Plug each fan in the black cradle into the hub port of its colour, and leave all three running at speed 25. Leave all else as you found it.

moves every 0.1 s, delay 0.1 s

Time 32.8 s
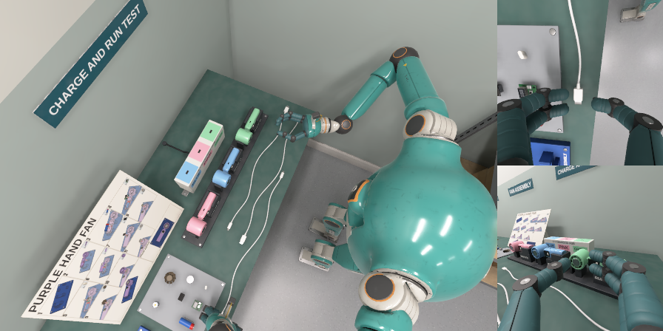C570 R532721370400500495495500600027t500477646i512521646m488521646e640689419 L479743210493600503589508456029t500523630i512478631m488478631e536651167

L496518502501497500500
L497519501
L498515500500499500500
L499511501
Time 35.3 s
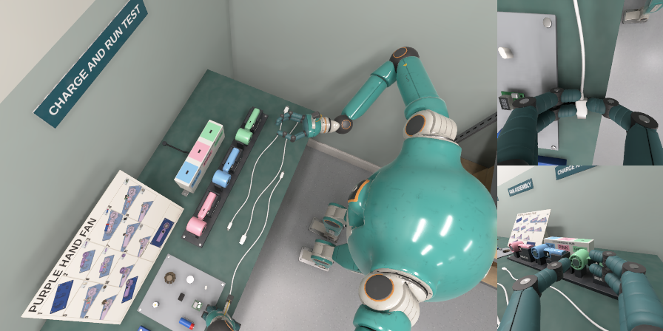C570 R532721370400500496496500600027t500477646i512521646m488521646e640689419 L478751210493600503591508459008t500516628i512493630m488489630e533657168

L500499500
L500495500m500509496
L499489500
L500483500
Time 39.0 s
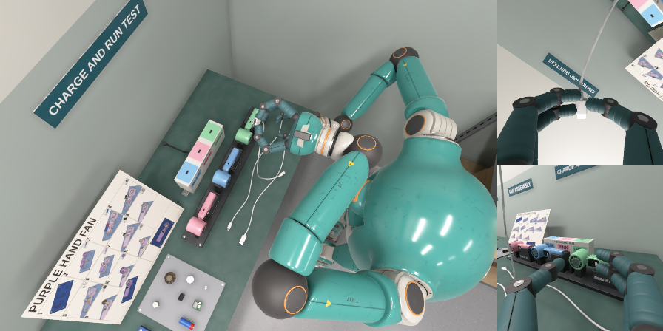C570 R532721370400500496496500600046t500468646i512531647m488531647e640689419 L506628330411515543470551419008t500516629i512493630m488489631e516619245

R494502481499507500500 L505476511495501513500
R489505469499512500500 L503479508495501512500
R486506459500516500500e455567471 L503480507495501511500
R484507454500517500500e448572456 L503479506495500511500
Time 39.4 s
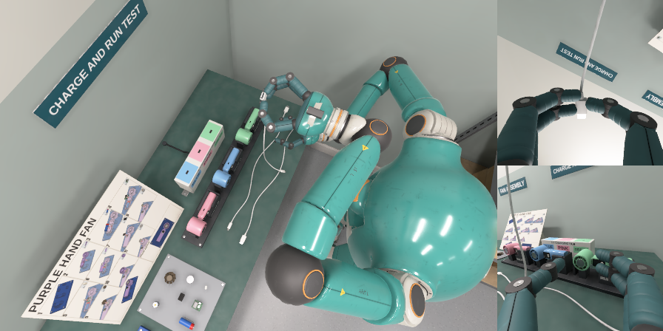C570 R529722361400500509509501600046t500468646i512531647m488531647e627710412 L508617335410501543460537416008t500516629i512493630m488489631e520614247

R481508454500518500500e447568442 L503477505495500513500
R479508455500518500500e449558431 L502475505494500514500
R480506460500516500500e458541435 L501470503494499516500e507492499
R484506468500512499500e469526446 L500468501493498518500
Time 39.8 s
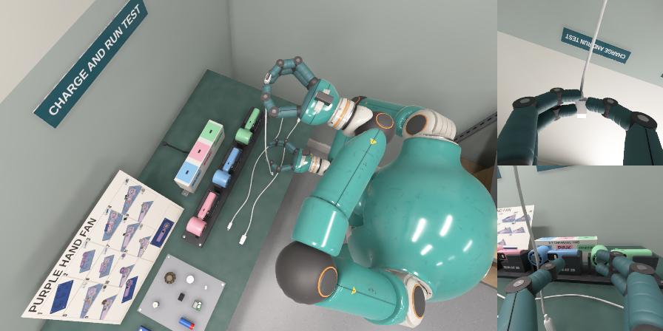C570 R519726340407500537537500593046t500468646i512531647m488531647e606735384 L509604337411485543455518413008t500516629i512493630m488489631e524610248

R490503480499508500500e481513466 L501469501492498517500
R495501490 L501473500493497514500
R498500497500501500500 L500483500496498509500
L499495501
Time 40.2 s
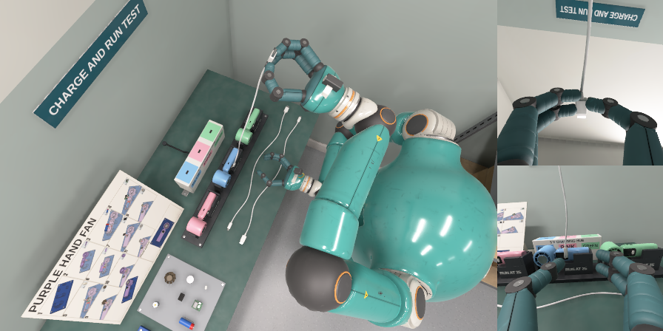C570 R516727334410500544544500590046t500468646i512531647m488531647e600738375 L510592337414471542456501410008t500516629i512493630m488489631e527606246

R500500500
hold
hold
R500500500
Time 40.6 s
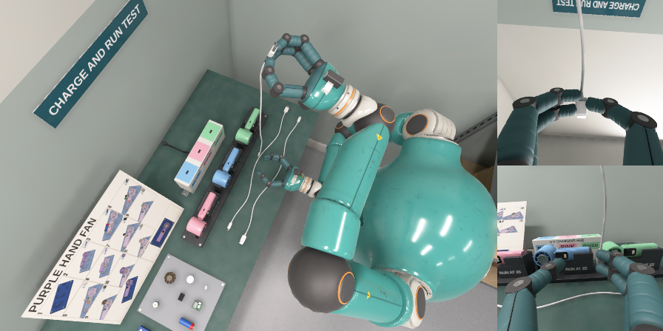C570 R516727334410500544544500590046t500468646i512531647m488531647e600738374 L510592337414470542456500410008t500516629i512493630m488489631e527606246

hold
hold
hold
hold
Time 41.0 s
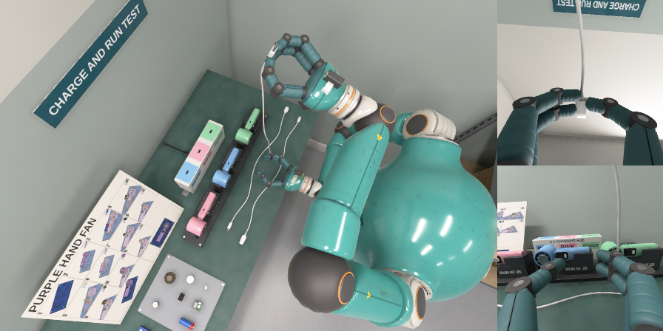C570 R516727334410500544544500590046t500468646i512531647m488531647e600738374 L510592337414471542456500410008t500516629i512493630m488489631e527606246

hold
hold
hold
hold
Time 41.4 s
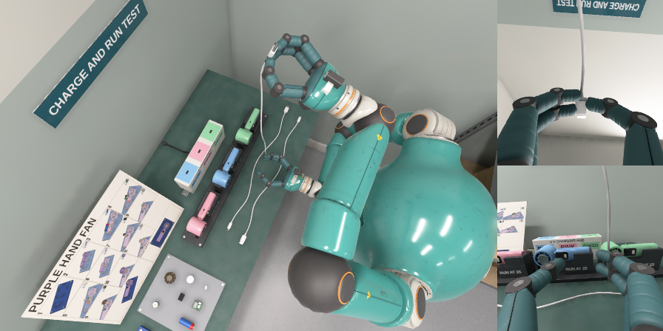C570 R516727334410500544544500590046t500468646i512531647m488531647e600738374 L510592337414471542456500410008t500516629i512493630m488489631e527606246

hold
hold
hold
hold
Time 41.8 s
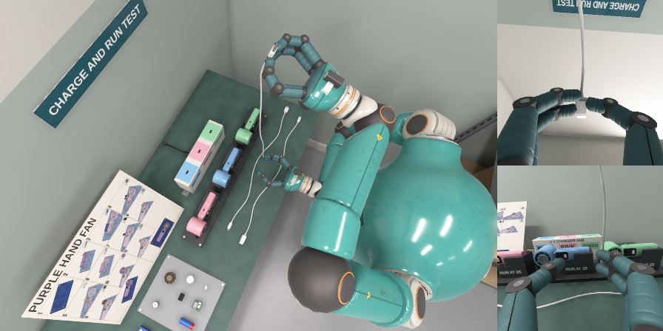C570 R516727334410500544544500590046t500468646i512531647m488531647e600738375 L510592337414471542456500410008t500516629i512493630m488489631e527606246

hold
hold
hold
hold
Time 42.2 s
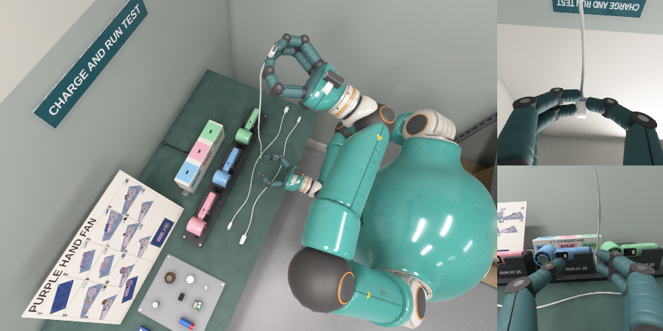C570 R516727334410500544544500590046t500468646i512531647m488531647e600738375 L510592337414471542456500410008t500516629i512493630m488489631e527606246

hold
hold
hold
hold
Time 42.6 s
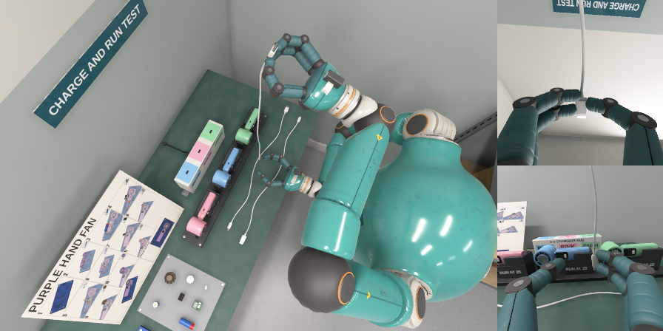C570 R516727334410500544544500590046t500468646i512531647m488531647e600738375 L510592337414471542456500410008t500516629i512493630m488489631e527606246

hold
hold
hold
hold
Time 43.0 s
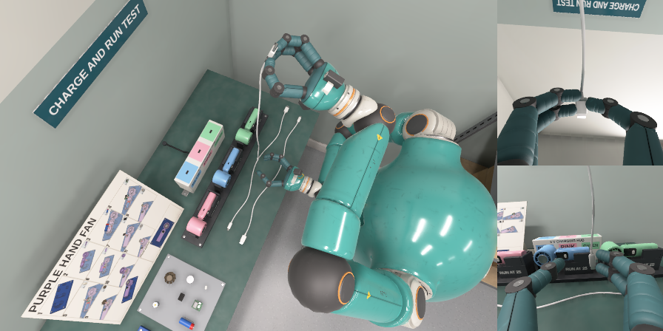C570 R516727334410500544544500590046t500468646i512531647m488531647e600738375 L510592337414471542456500410008t500516629i512493630m488489631e527606246

hold
hold
hold
hold
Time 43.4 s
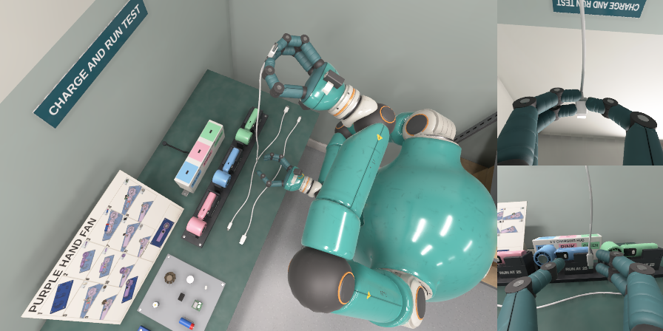C570 R516727334410500544544500590046t500468646i512531647m488531647e600738375 L510592337414471542456500410008t500516629i512493630m488489631e527606246

hold
hold
hold
hold
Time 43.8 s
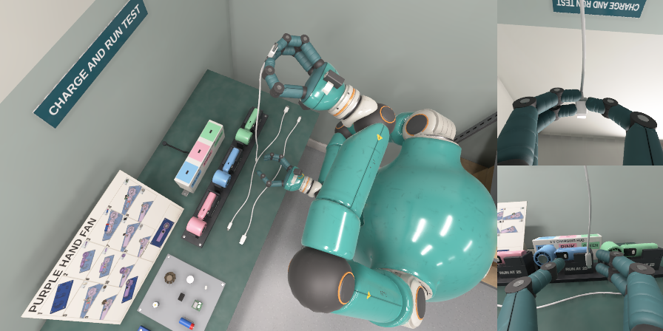C570 R516727334410500544544500590046t500468646i512531647m488531647e600738375 L510592337414471542456500410008t500516629i512493630m488489631e527606246

hold
hold
hold
hold
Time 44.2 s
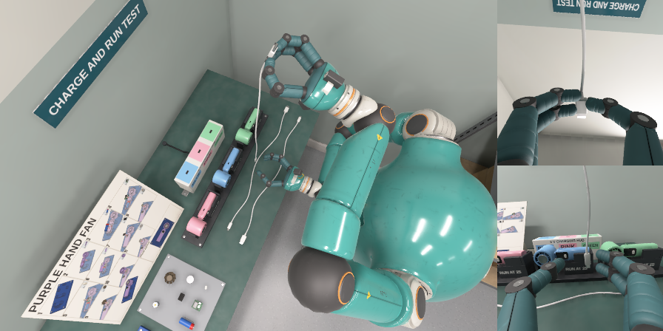C570 R516727334410500544544500590046t500468646i512531647m488531647e600738375 L510592337414471542456500410008t500516629i512493630m488489631e527606246

hold
hold
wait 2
R499502506505499499500t500505500i500495500m500495500
R496503512509499498500
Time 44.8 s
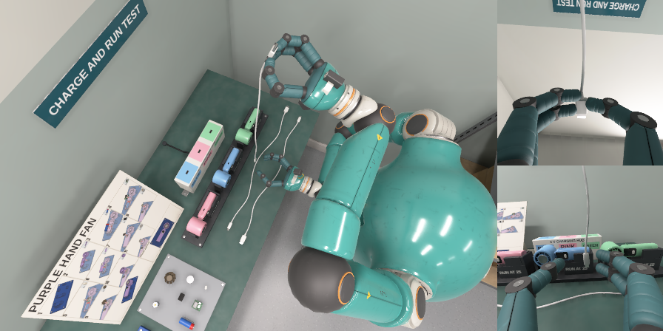C570 R516727334410500544544499590046t500468646i512531647m488531647e601738376 L510592337414471542456500410008t500516629i512493630m488489631e527606246

R490502513507499498500t500505500i500495500m500495500
R485501511504500499500t500505500i500495500m500495500
R488500508t500505500i500495500m500495500 L500500499
R494500503t500503499i500498500m500498500
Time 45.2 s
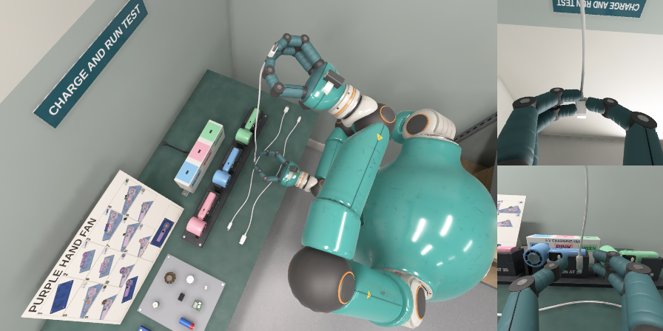C570 R512728340410497543543490589033t500475646i512525647m488525647e600735379 L510592337414471542456500410008t500516629i512493630m488489631e527606246

Rt500512496i500491498m500491498
R500500500t500504499i500497499m500497499
Rt500509497i500493498m500493498
Rt500495502i500502501m500502501
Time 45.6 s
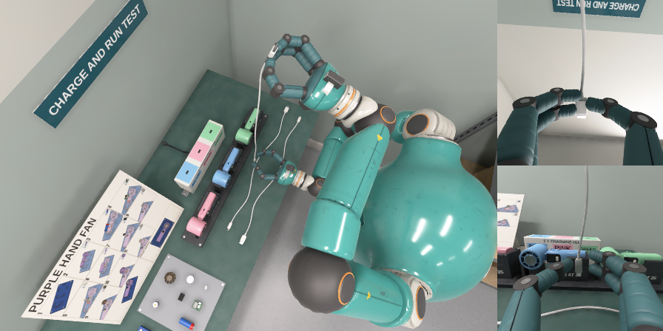C570 R511728340410497543543490589019t500483644i512519645m488519645e600735379 L510592337414471542456500410008t500516629i512493630m488489631e527606246

hold
hold
R498500500t500503501i500497501m500497501
R496500499500500501500t500504500
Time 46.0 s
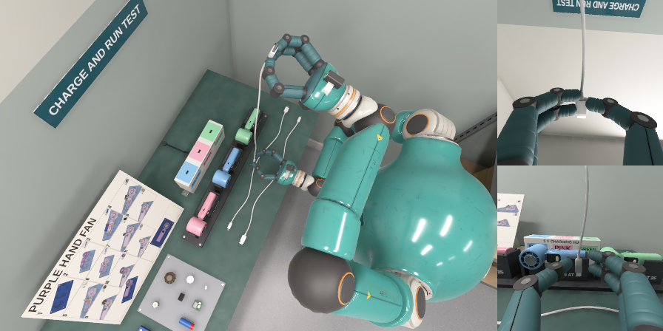C570 R511728340410498543543490589024t500479645i512520646m488520646e599735379 L510592337414471542456500410008t500516629i512493630m488489631e527606246

Rt500505500i500495500m500495500
Rt500505500i500494500m500494500
R500500500i500494500m500494500
Rt500504500i500495500m500495500
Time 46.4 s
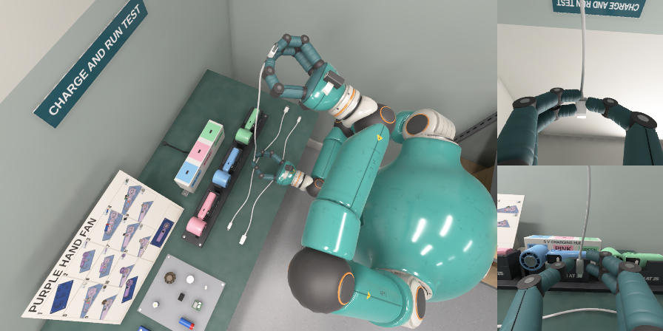C570 R510728340410497543544490589013t500485645i512515647m488515647e599735379 L510592337414471542456500410008t500516629i512493630m488489631e527606246

Rt500505500i500494500m500494500
Rt500505500i500494500m500494500
Rt500499500i500494500m500499500
Rt500502499i500498499m500497499
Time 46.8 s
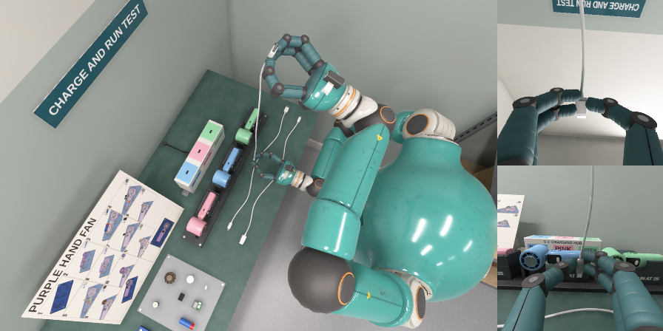C570 R510728340410497543544490589007t500487646i512510648m488511648e599735379 L510592337414471542456500410008t500516629i512493630m488489631e527606246

Rt500514494i500490495m500488495
Rt500525488i500482491m500480491
Rt500531482i500476487m500475487
Ri500477488
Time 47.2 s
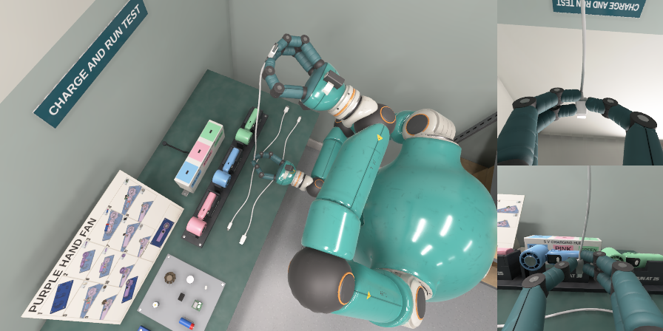C570 R510728340410497543544490589003t500489645i512508647m488510647e599735379 L510592337414471542456500410008t500516629i512493630m488489631e527606246

hold
hold
hold
R502488510e499493510 L492504513
